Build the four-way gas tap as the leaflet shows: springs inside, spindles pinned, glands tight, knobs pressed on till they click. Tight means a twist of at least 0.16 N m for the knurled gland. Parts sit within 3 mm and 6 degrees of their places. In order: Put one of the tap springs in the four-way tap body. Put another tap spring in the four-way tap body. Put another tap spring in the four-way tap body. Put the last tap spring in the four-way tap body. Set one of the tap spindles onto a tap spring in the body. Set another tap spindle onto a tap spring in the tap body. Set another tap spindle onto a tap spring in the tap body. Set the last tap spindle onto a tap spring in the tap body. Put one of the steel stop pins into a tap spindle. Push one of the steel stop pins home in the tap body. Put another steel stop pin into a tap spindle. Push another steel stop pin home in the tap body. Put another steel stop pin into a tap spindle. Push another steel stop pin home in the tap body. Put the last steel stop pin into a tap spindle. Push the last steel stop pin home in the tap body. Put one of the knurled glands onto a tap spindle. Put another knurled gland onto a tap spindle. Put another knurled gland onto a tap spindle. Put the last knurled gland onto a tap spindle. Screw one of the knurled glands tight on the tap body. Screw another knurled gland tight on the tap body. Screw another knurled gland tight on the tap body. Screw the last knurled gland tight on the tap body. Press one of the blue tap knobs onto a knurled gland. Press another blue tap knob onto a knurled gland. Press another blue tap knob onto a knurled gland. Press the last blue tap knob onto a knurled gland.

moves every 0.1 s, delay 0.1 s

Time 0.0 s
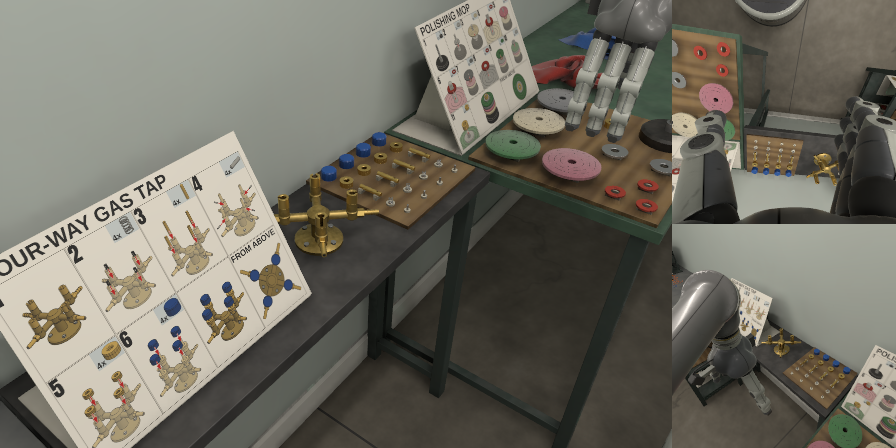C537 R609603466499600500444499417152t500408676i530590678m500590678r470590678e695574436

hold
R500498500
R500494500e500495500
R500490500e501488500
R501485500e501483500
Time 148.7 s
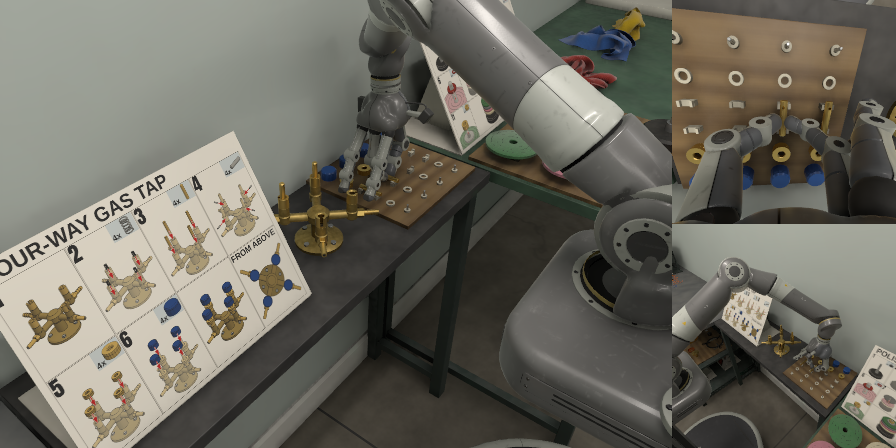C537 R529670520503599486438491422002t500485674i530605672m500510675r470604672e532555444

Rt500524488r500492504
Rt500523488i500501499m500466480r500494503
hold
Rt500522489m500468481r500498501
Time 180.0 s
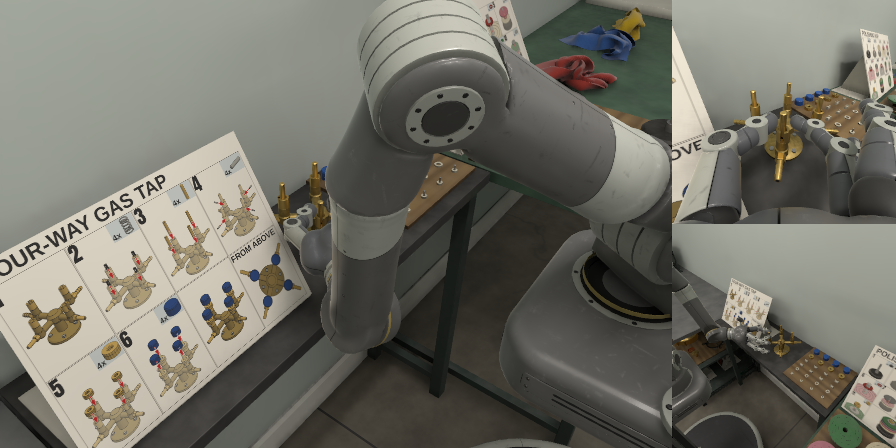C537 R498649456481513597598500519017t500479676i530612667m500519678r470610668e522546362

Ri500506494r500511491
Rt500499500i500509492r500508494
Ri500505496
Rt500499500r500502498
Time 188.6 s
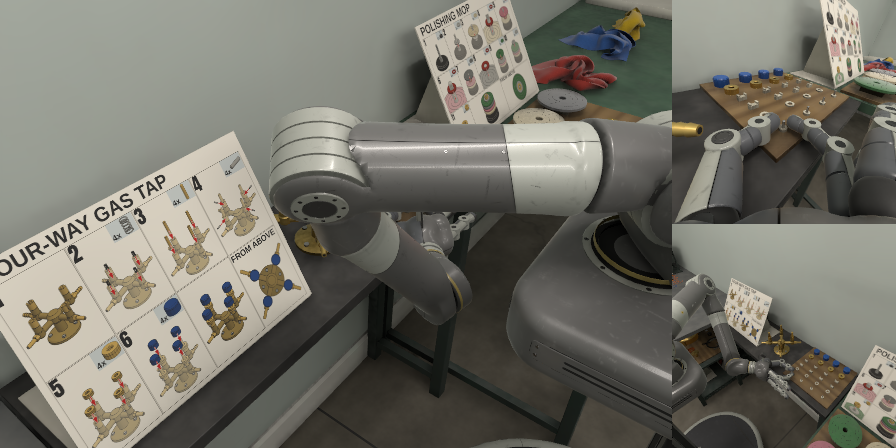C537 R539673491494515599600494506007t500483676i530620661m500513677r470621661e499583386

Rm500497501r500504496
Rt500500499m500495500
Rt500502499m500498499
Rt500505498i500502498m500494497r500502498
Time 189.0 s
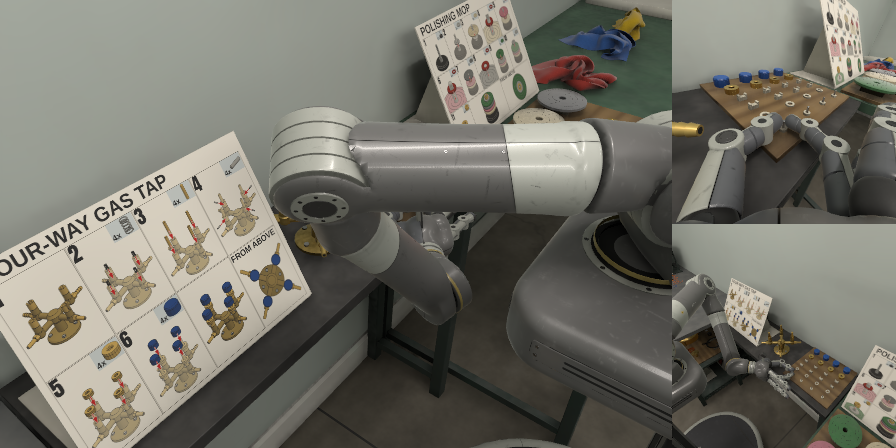C537 R539673491494515599600494506002t500485676i530620661m500510679r470620661e499583386

Ri500498502r500498502
Rt500504499i500497502m500497498r500497502
Ri500498502r500497502
Ri500498501
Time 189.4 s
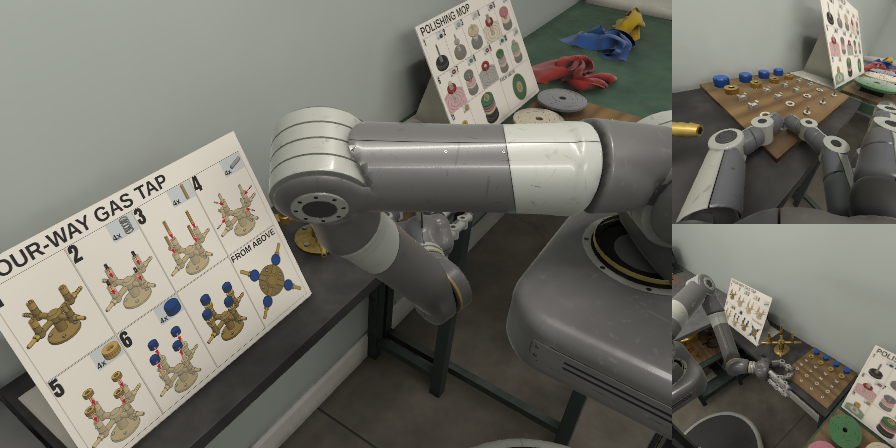C537 R539673491494515599600494506000t500486676i530617664m500510678r470617664e499583386

Ri500496503m500496499r500495503
Rr500494504
Ri500495503r500494504
hold
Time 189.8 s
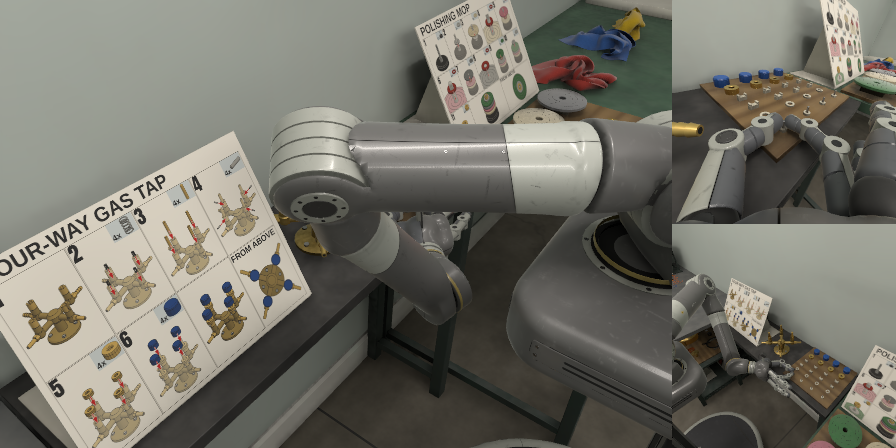C537 R539673491494515599600494506001t500487676i530613666m500510678r470612667e499583386

hold
Ri500498501
R501499500t500504498i500497502m500494497r500498501
R501498500t500505498i500494503m500493497r500495503
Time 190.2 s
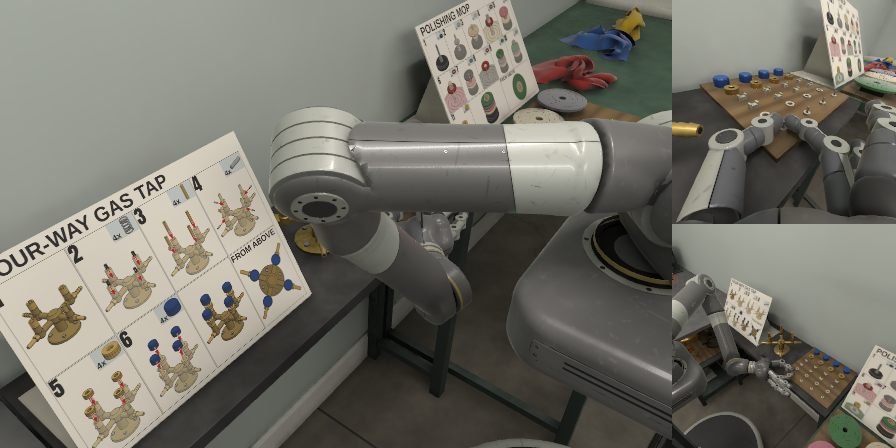C537 R539673491494515599600494506000t500487676i530609668m500510678r470609669e499582386

R500497500i500493504r500493504
R500496500i500493504r500493504
R501495500i500494503r500494503
R504496499i500496503r500495502
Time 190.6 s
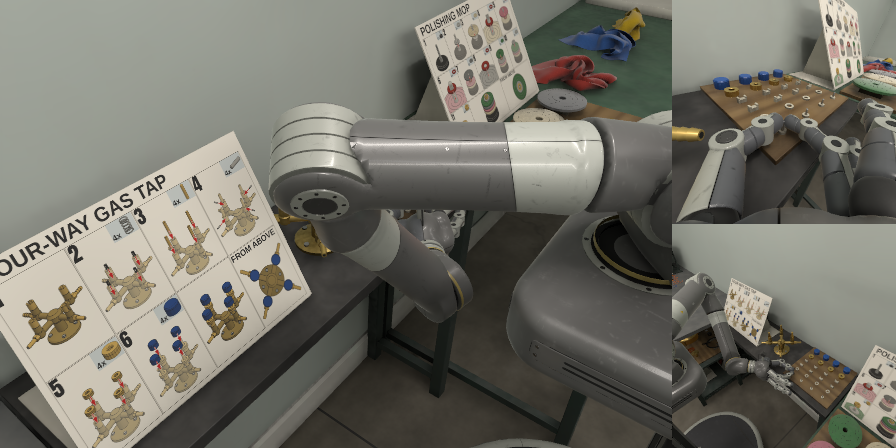C537 R539671491495515599600494506000t500487675i530601673m500510678r470602673e499581385

R507498497i500497502
R510498496
R511496496
R510493499
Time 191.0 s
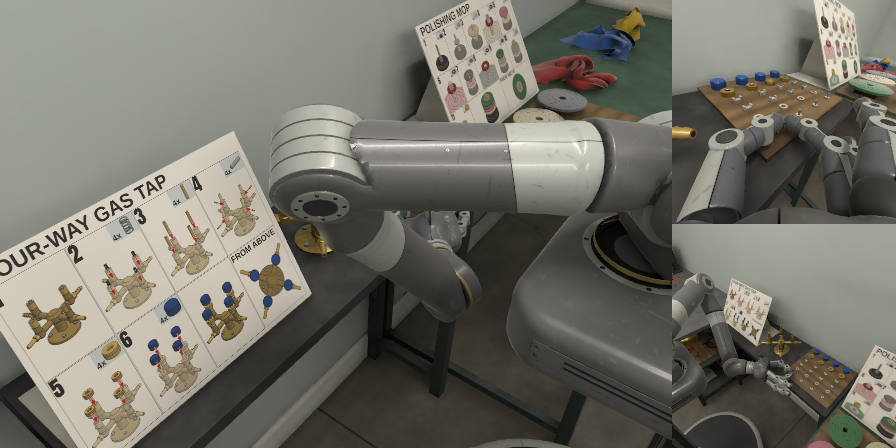C537 R543670489494515599600494507000t500487675i530599675m500510678r470598674e499582384

R509490501
R508489503
R507488503e501493504
R506489503
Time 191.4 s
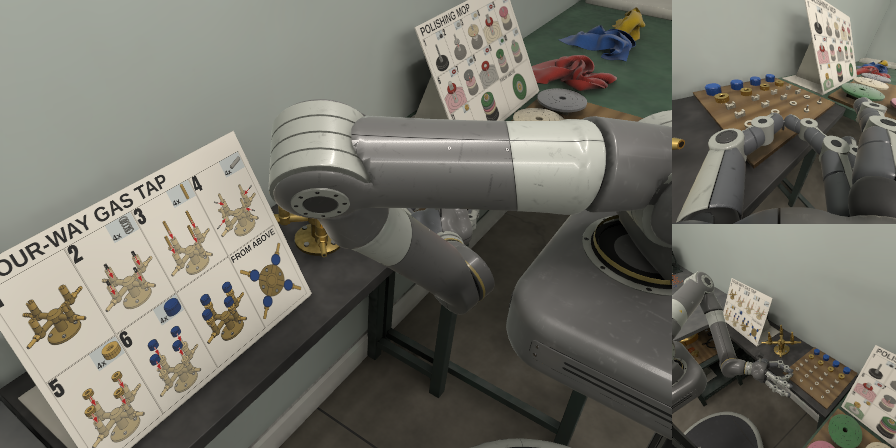C537 R547665490494515599600494507000t500487675i530599675m500510678r470598674e500579385

R505491503
R504494502
R503496502
R501498501
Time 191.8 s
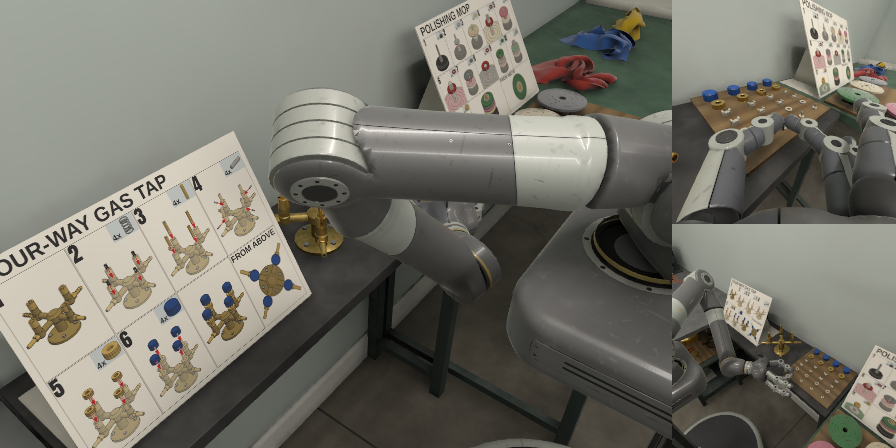C537 R548662491494515599600494507000t500487675i530599675m500510678r470598674e500577386

R500499500
hold
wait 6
R498497503497501501500
R495492506494502502500
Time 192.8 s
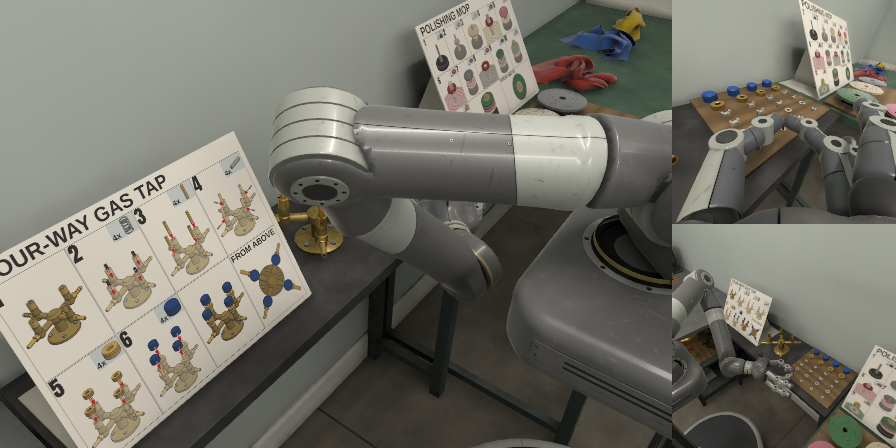C537 R548662491495515599600494506000t500487675i530599675m500510678r470598674e500575387

R493488510491503503500
R491485512488504504500
R489485512487505505500
R487487512487505505500t500506498i500498501m500492497r500499501
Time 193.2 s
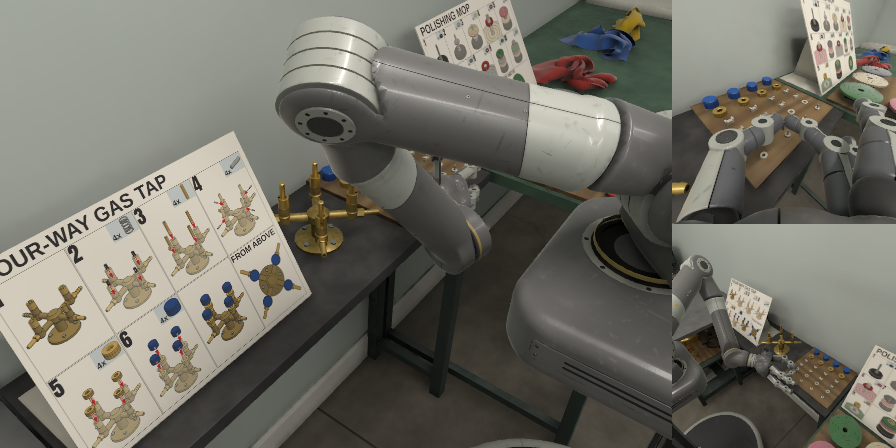C537 R545656496499530595600500501000t500487675i530599675m500510678r470598674e507550394

R485488513487505504500t500505498m500493497
R484489513486505504500m500492497
R484489513486504505500t500506498i500498500m500490496r500498501
R485488513487504505500t500507497i500498501m500489495r500498501
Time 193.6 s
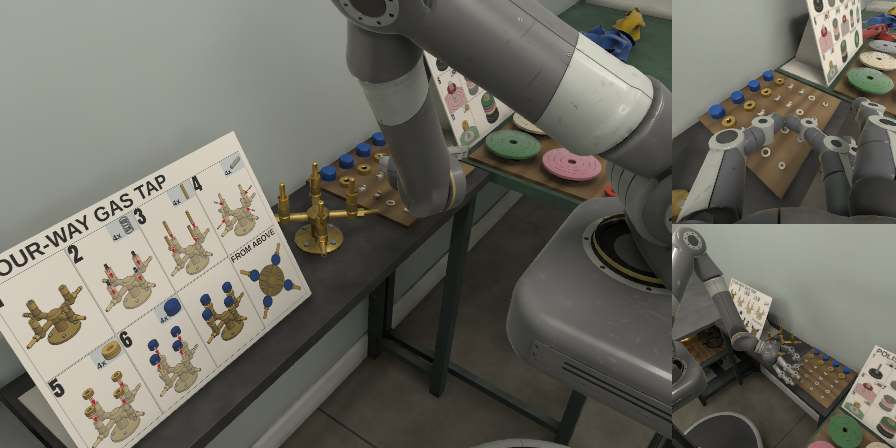C537 R538652501503549587600507493000t500487675i530597675m500510678r470597675e522528401

R487490511489504504500t500508496m500487494r500498501
R488492508490503503500t500509496m500485493
R490493507492502503500t500506498i500498500m500491496r500498501
R494495505495502502500t500507498i500499500m500489496
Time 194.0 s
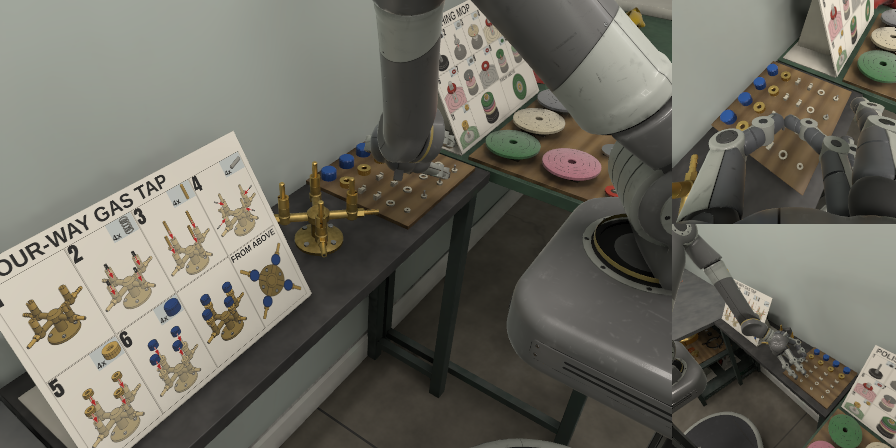C537 R532648506504562578598511486000t500488675i530596676m500510677r470596676e531519403

R497498502497501501500t500504499m500493498
Ri500502499r500501499
Ri500502499m500493497r500502499
Ri500502499
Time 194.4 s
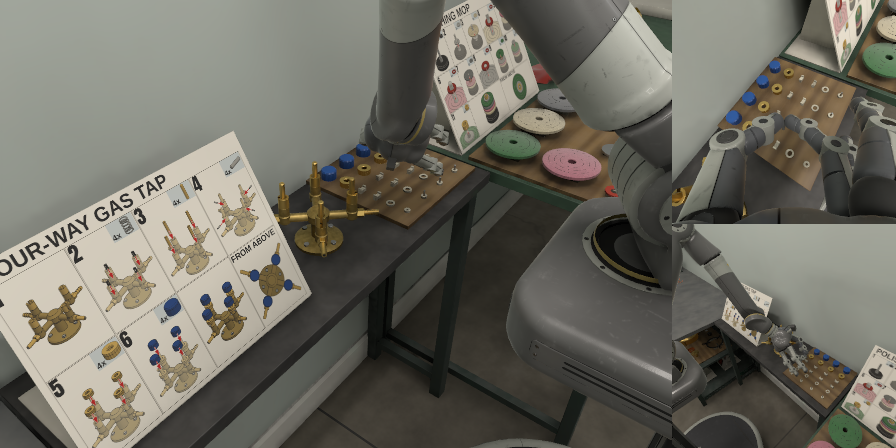C537 R531647506504565575598512484000t500488676i530595676m500510678r470595676e531518403

hold
hold
R498502501499500500500
R495504501497499501500
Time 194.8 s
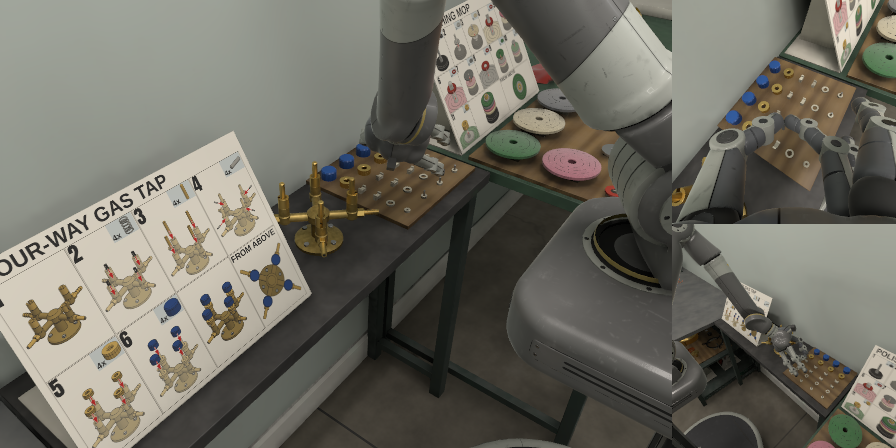C537 R531648506504566575598512484000t500487676i530596675m500510678r470597675e531518403

R493505500495498502500
R492506500494498502500
R490506501493497503500e513493516
R489505501492496503500e517491519
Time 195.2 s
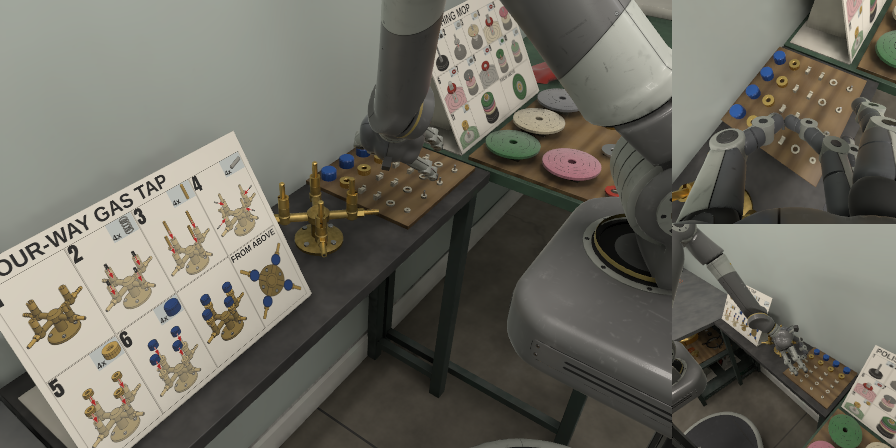C537 R527650506500572569598514486000t500487676i530596675m500510678r470597675e535516408

R490503500492496503500t500505498i500501500m500492497r500501500e518491518
R488501499491496503500t500506497i500500501m500490495r500499500e519490518
R487500499490495502500t500507497i500499501m500488495
R486498500489494503500t500508496i500498501m500486494r500498501
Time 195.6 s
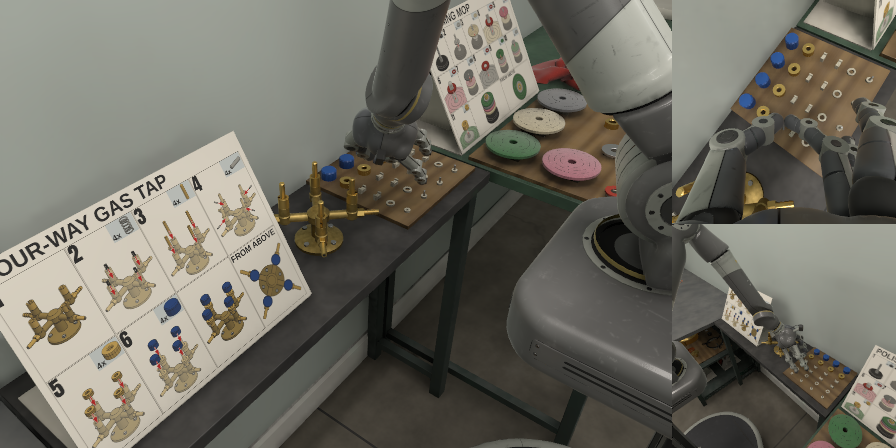C537 R521652506493581559598516491000t500488675i530597676m500510678r470596676e542513415

R486496500488493503500t500509496m500485493
R488493500488493503500t500510495i500499500m500484492
R490492499489493502500t500510496e513495506
R492490500490493502500r500499500e507498502
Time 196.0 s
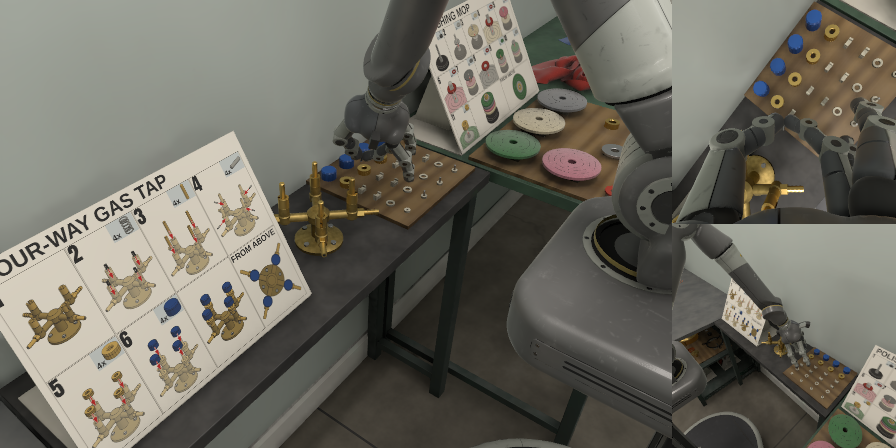C537 R516649506485589543598518498000t500488675i530595676m500510677r470595676e548510419

R492489500491494502500t500508497i500499500m500486494
R494490500492495501500t500509496m500485493
R496491500492495501500t500506498m500490496
R497491500493495501500t500504499i500501500m500493498
